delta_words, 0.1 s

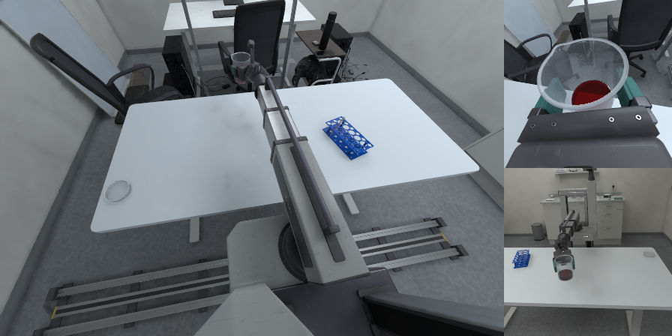R -49 442 836, -44 25 86, 89 -1 45, 81. Base. Camera 1376, 0 85 52, 100 0 0

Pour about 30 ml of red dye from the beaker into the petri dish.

R right 0 close 7 B499558499
